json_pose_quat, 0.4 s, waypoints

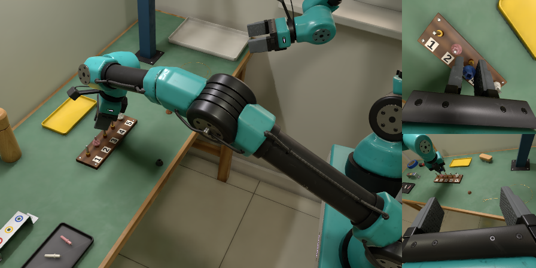R 459 -291 260, 93 24 -28, 22 -97 -11, 94. L 807 9 82, 31 16 -94, 45 -89 -1, 21. Camera 328 805 931, 17 -70 -70, -96 -28 6
{"right": {"position": [0.459, -0.291, 0.260], "rotation": [0.111, -0.798, -0.054, -0.590], "gripper": 0.094}, "left": {"position": [0.807, 0.009, 0.082], "rotation": [0.046, -0.958, -0.225, -0.170], "gripper": 0.021}}

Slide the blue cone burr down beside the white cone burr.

{"left": {"position": [0.796, -0.042, 0.075], "rotation": [0.069, -0.924, -0.339, -0.165], "gripper": 0.011}}
